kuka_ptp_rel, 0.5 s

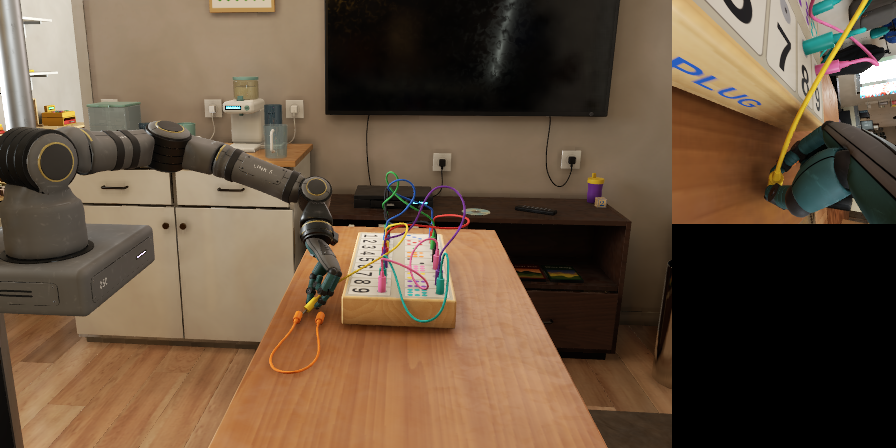R joints -65 89 -69 71 34 66 52, 511 104 20, -35 -31 -88, 67 -74 0, 1, tips 11 29 104, 16 48 105, 6 37 56. Torso joints 576. Base. Camera 664 -977 465, -10 96 -26, 99 10 0

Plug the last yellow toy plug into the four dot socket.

PTP_REL {A1 -0.65, A2 -2.00, A3 -0.85, A4 1.36, A5 -0.81, A6 0.67, A7 -1.23}
GRIP(0.0)
SET_thumb({thumb_x 2.4, thumb_y 0.9, thumb_z -0.7})
SET_middle({middle_x 0.0, middle_y 1.1, middle_z -3.0})
